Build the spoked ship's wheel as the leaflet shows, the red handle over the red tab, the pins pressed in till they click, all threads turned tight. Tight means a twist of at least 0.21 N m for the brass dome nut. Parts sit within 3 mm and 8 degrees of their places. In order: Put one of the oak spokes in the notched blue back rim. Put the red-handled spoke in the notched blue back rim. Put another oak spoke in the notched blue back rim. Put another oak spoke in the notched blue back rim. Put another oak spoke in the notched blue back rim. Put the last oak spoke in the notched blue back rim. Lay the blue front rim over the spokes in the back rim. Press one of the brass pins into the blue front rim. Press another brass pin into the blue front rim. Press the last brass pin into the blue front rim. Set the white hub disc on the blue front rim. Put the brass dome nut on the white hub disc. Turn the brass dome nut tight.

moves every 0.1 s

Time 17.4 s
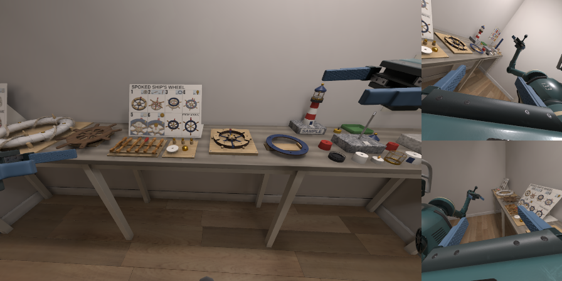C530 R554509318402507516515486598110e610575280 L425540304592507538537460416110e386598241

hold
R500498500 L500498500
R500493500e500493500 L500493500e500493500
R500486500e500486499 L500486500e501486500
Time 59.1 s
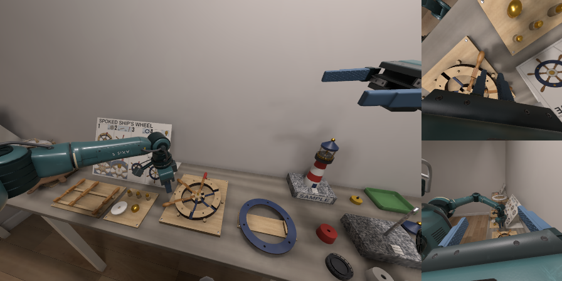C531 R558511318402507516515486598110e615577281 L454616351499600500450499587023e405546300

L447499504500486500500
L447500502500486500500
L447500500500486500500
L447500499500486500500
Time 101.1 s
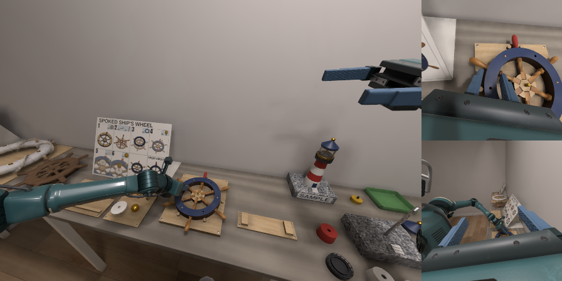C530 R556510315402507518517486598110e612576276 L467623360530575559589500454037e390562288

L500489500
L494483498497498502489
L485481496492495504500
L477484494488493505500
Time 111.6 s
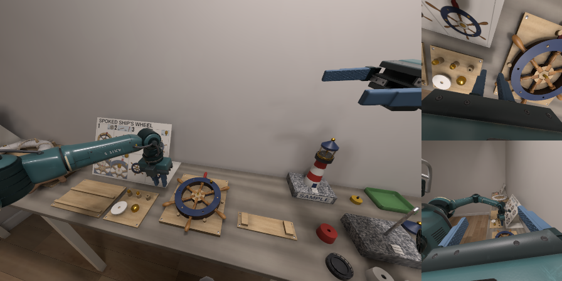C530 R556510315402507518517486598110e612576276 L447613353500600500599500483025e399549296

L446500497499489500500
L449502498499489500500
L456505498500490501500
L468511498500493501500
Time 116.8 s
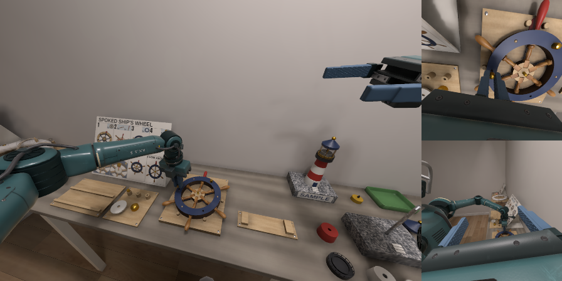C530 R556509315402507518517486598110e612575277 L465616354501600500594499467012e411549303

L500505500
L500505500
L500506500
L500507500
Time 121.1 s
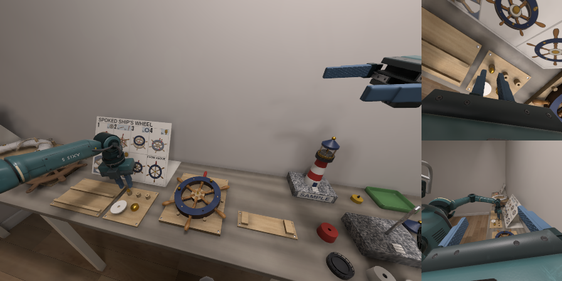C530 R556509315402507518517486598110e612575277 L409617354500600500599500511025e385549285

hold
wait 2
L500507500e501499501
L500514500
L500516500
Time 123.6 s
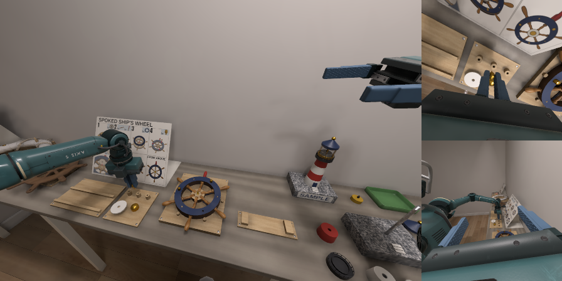C530 R556509315402507518517486598110e612575277 L422613351500600500600500500012e386547286

L551496485500513499500
L552498484500513499500
L552499484500513500500e516496515
L551499484500513500500
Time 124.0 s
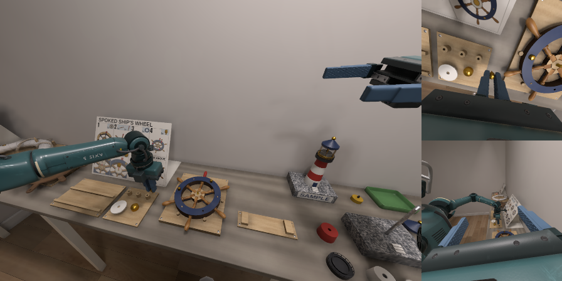C530 R556509315402507518517486598110e612575277 L444612344500600501598500481012e391546291

L552497484499513500500
L552497485499513500500
L552499485500514499500
L551499485500513499500
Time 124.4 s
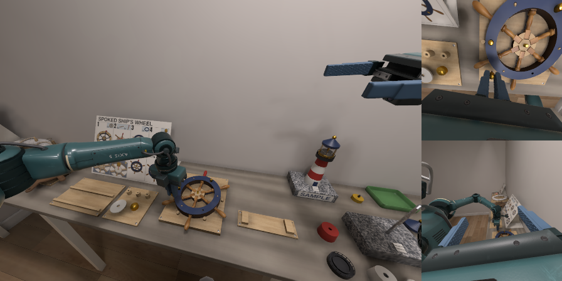C531 R559509312402507518516486598110e615575275 L469611334500600500593500462012e405546296

L550499484500513500500
L547501485500512500500
L542504488500510499500
L531508491500508499500
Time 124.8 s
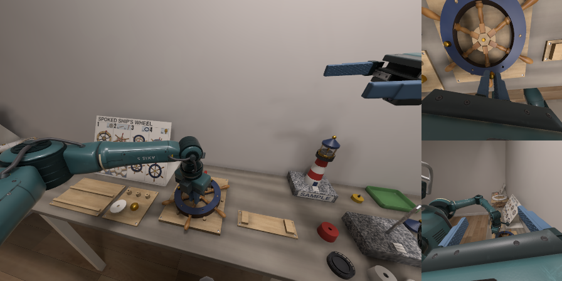C531 R559509312402507518516486598110e615575275 L489612328500600500584500447012e419548302

L519511494500505500500
L509510497
L502507500
hold
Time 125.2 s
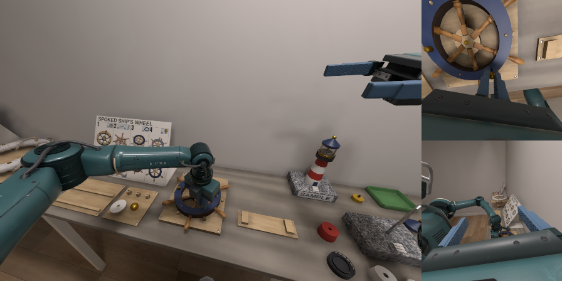C531 R559509312402507518516486598110e615575275 L494615326500600500582500443012e424550303

hold
hold
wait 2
L500501500
L501503500
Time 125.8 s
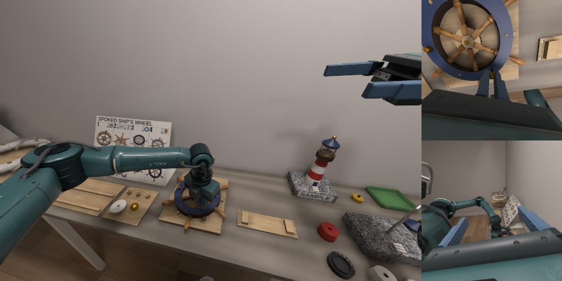C531 R559509312402507518516486598110e615575275 L494616327500600500582500443012e424550303

L501504500
L500503500
L500504500
L500505500
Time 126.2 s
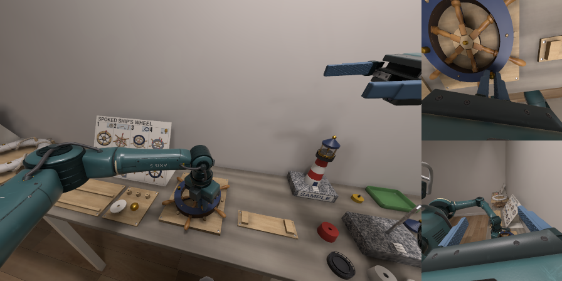C531 R559509312402507518516486598110e615575275 L494618326500600500582500443012e424551303

L500506500
L500507501
L500508500
L500509500
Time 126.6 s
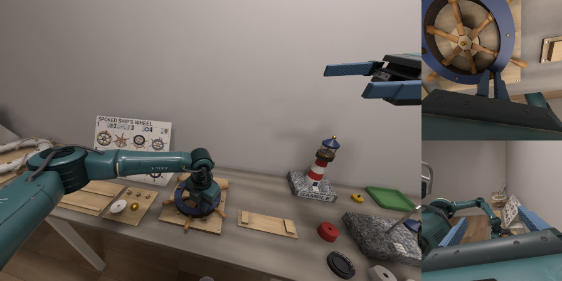C530 R559509312402507518516486598110e615575275 L494620327500600500582500443012e424552303

L500509500
L500511500
hold
hold
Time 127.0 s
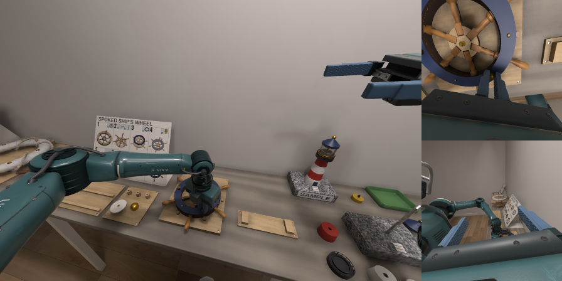C530 R559509312402507518516486598110e615575275 L494622327500600501582501443012e425553303

L500503500
L500500500
L500497500
L500495500
L500495500
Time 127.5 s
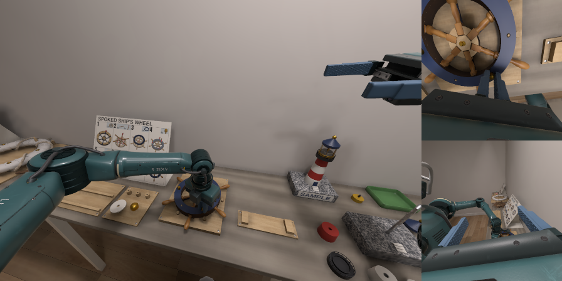C531 R559509312402507518516486598110e615575274 L494621327500600500582500443012e424553303

hold
hold
hold
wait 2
L500499500500500500510
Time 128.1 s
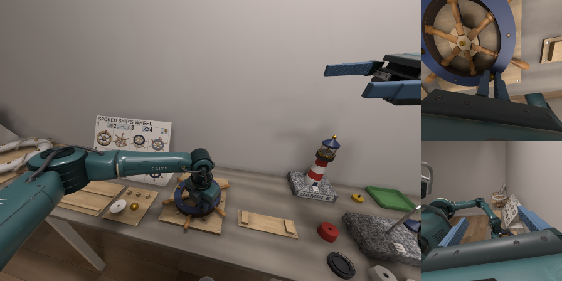C531 R559509312402507518516486598110e615575275 L494620327500600500582500443012e424552303

L500499500500500500508
hold
hold
hold
L500497500
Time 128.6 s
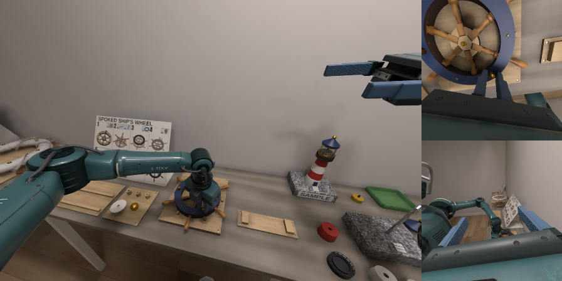C531 R559509312402507518516486598110e615575275 L494620327500600500582500443020e424552303

L499494500
L499492500
L500492500
L500495500500501500500
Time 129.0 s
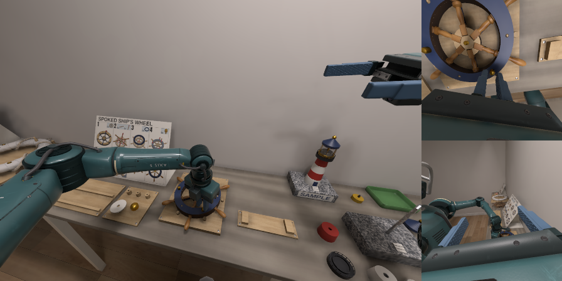C531 R559509312402507518516486598110e615575275 L494617327500600500582500443020e424551303

hold
hold
L500500500500500500481
hold
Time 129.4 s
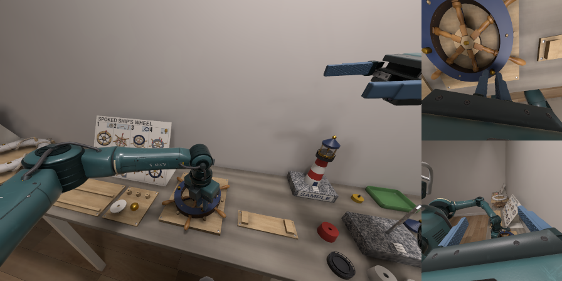C531 R559509312402507518516486598110e615575275 L494617327500600500582500442012e424551303

hold
hold
hold
L500502500
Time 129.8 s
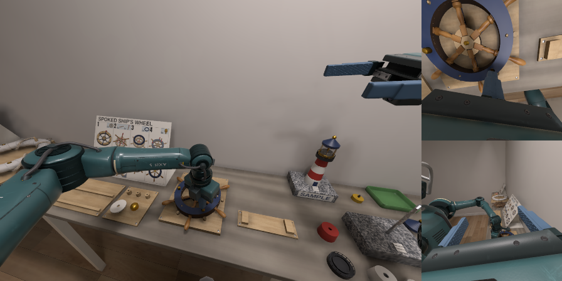C531 R559509312402507518516486598110e615575275 L494617327500600500582500442000e424550303

L500503500
L500505500
L501506500
L500506500
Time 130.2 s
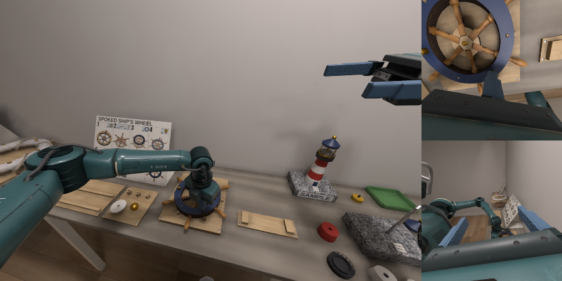C531 R559509312402507518516486598110e615575275 L494619327500600500582500442000e424552303

L500505500
L500507500
L500509500
hold
hold
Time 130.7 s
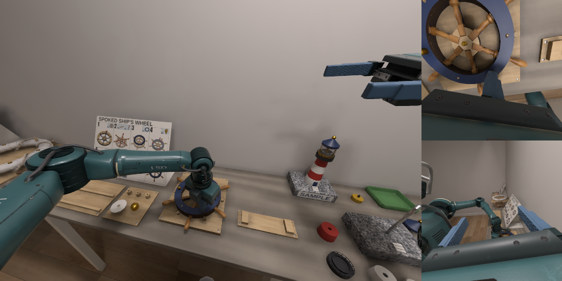C530 R556508315402507518517486598110e612574278 L492618330500600501582500442000e422551307

L499506500
L499502500
L500500500
L500498500500500500524
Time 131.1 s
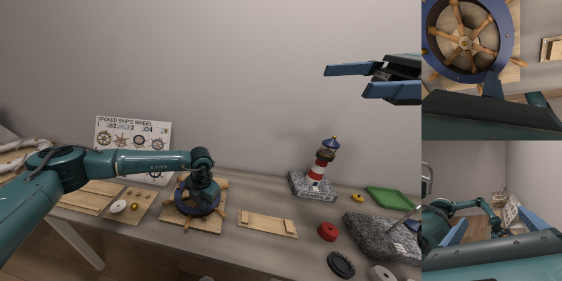C531 R559509312402507518516486598110e615575275 L494619327500600500582500442000e424552303

L500497500
hold
hold
hold
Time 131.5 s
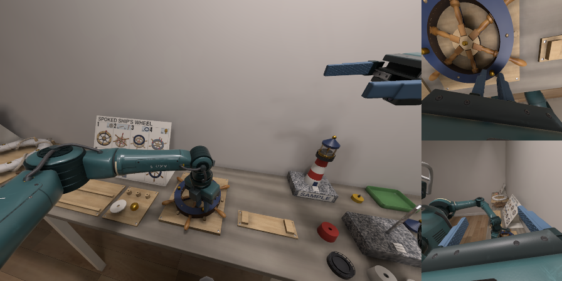C531 R559509312402507518516486598110e615575275 L494618327500600500582500442024e424551303

hold
L500501500
L500503500
L500506500
L500508500
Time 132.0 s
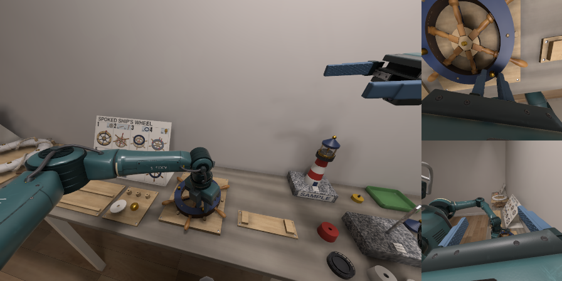C531 R559509312402507518516486598110e615575275 L494619327500600500582500442024e424552303

L500508500
hold
hold
L500500500500500500476
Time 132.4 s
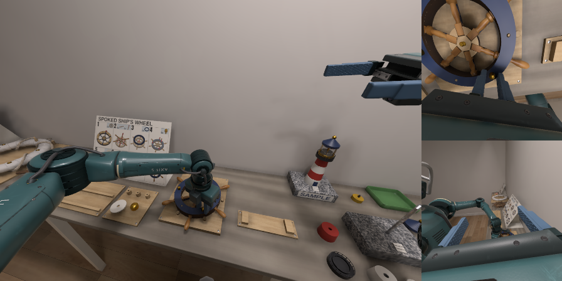C531 R559509312402507518516486598110e615575275 L494621327500600500582500442024e424553303

hold
hold
hold
hold
L500498500
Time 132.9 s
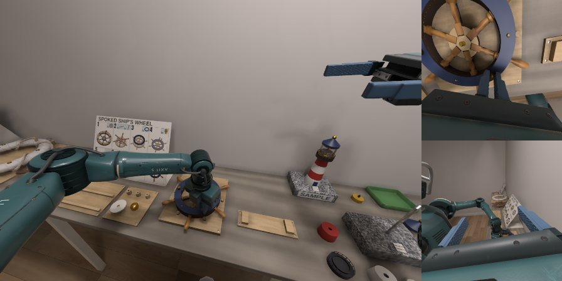C531 R559509312402507518516486598110e615575275 L494621327500600500582500442012e424553303

L500496500
hold
hold
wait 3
L500501500
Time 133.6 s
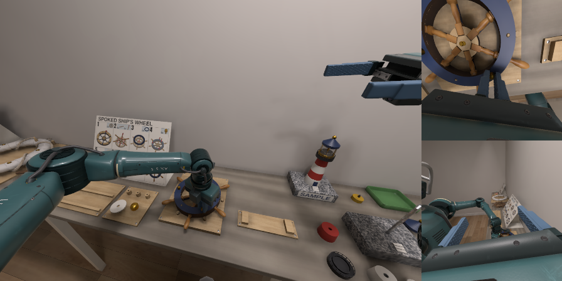C531 R559509312402507518516486598110e615575275 L494620327500600500582500442012e424553303

L500503500500500500513
L500503500
hold
hold
L500499500
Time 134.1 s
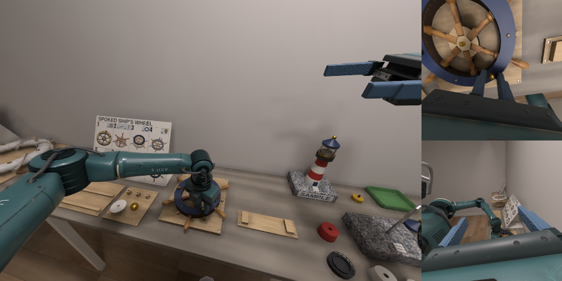C531 R559509312402507518516486598110e615575275 L494621327500600500582500442025e424553303

L499493500
L497486500500500499540
L486482501503500498540
L473482502505501497540
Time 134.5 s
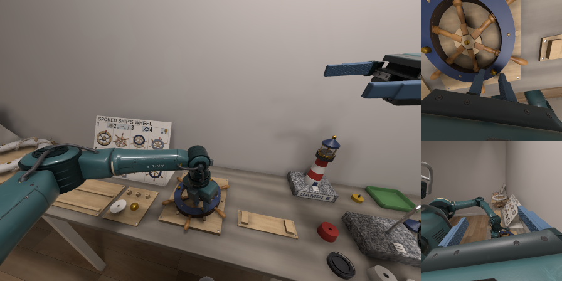C531 R559509312402507518516486598110e615575275 L492616327501600502582500442036e421551302

L462487504507502495540
L456494504508502494500
L452498505509502493500
L450499505509502493500
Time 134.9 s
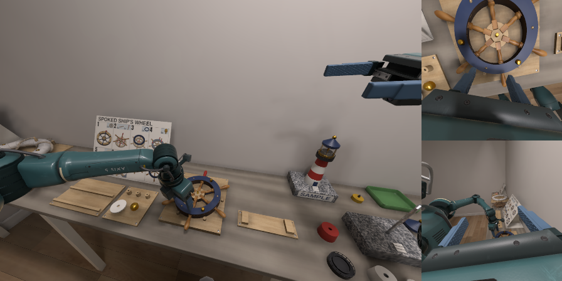C531 R559509312402507518516486598110e615575275 L474613329510599513580500440072e400549292

L450500505509502493500e453499459
L451500505509502493500
L450500505509502493500
L449500504509502493500
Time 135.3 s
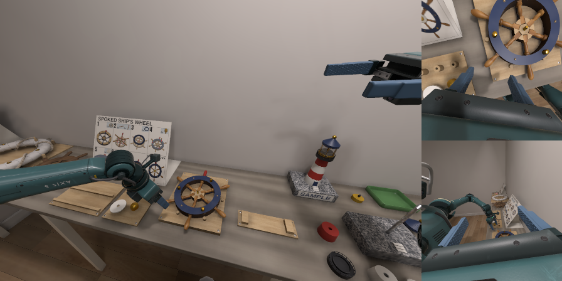C531 R559509312402507518516486598110e615575275 L452612331521594526578500437076e380549273

L449500504509502493500
L450499505509502492500
L450499506509502492500
L452501505508502493500
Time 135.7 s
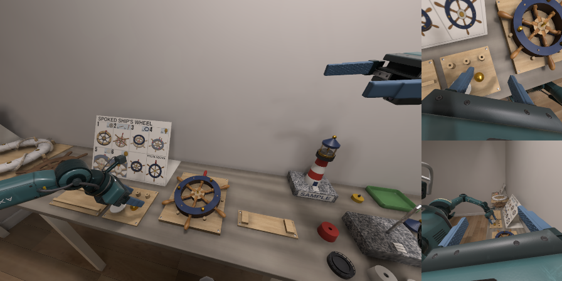C531 R559509312402507518516486598110e615575275 L430612333532587537576500435076e370550252

L456503504508502494500
L462506504507502494500
L472511503505501496500
L483513502503501498500
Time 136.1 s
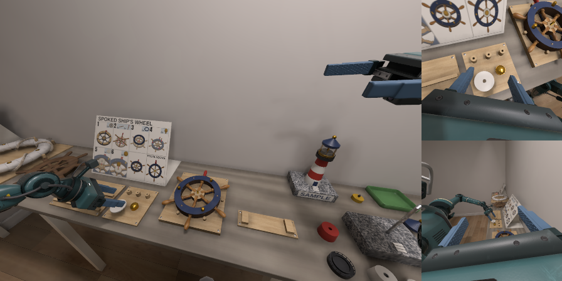C531 R559509312402507518516486598110e615575275 L414615334540580545574500433076e368549242

L493511501
L498507500
L500503500500500500500
L500501500
